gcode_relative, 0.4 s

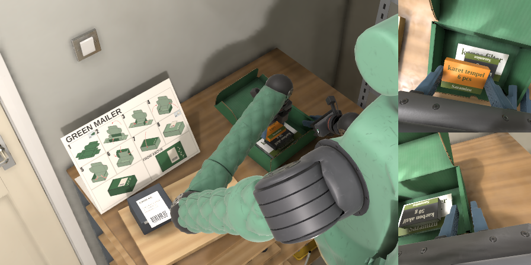R 649 -282 62, 82 14 -56, 17 -99 0, 24. L 651 -122 116, 8 2 -100, 19 -98 -1, 78. Base. Camera -336 614 1515, 60 -28 -75, -49 -87 -7

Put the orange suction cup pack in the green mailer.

T1 G91 G1 X0.0 Y0.0 Z0.0 A0.1 B0.0 C0.0 S24.4
T2 G91 G1 X12.6 Y-38.4 Z-52.0 A-0.8 B3.5 C0.5 S71.9
